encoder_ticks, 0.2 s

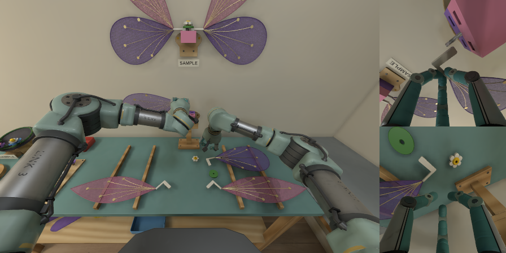R joints 79 25 -77 88 93 -104 62, 630 -106 118, 37 3 -93, 79 52 33, 24, tips 0 -20 147, 17 10 147, -17 10 146. L joints 103 15 -113 95 41 -96 131, 725 51 330, 99 8 -7, -8 13 -99, 1, tips 0 12 146, 4 -5 144, -6 -4 146. Torso joints 324. Base. Head 0 34. Camera 116 0 596, 82 0 -57, 0 -100 0
2943,2327,1177,3049,3110,870,2749,24,0,-20,147,17,10,147,-17,10,146,3221,2213,767,3134,2514,955,3540,1,0,12,146,4,-5,144,-6,-4,146,324,0,0,2048,2048,2440

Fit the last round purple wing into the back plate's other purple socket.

2958,2301,1163,2942,3225,829,2782,24,0,-20,146,18,10,146,-18,10,146,3221,2212,766,3132,2513,956,3539,24,0,-12,131,-20,11,123,22,13,121,324,0,0,2048,2048,2441
